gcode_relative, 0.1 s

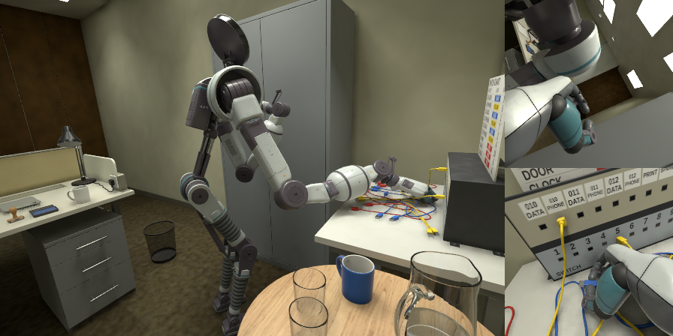R 785 -582 783, 72 -1 -69, 0 -100 1, 0, tips 25 45 130, 28 75 133, 9 53 86. L 314 237 1276, 17 97 18, 98 -18 1, 7, tips 24 -39 133, 26 -78 136, 9 -54 93. Base. Camera -336 -1247 1251, 38 89 -24, 91 -40 -7

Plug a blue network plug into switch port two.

T1 M100 (thumb) -0.2 -0.2 2.0
T1 M100 (index) -0.8 1.0 2.1
T1 M100 (middle) 0.0 0.1 -1.2
T2 G91 G1 X0.0 Y0.0 Z0.0 A0.0 B0.0 C0.0 S6.6
